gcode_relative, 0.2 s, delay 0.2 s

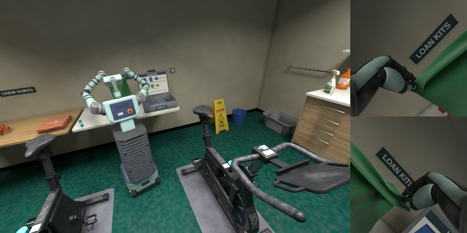R 579 -239 438, 49 -9 -87, 85 -15 50, 0, tips 10 32 104, 18 45 105, 2 45 107. L 639 -2 438, 47 -14 -87, -84 22 -49, 0, tips 11 -31 105, 19 -41 105, 2 -42 106. Base. Camera -1475 214 822, 78 -43 -46, -52 -85 -8

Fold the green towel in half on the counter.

T1 G91 G1 X16.8 Y-5.9 Z17.3 A-0.8 B-2.9 C-1.2 S0.0
T2 G91 G1 X17.0 Y-5.3 Z17.1 A-0.9 B-2.8 C0.6 S0.0
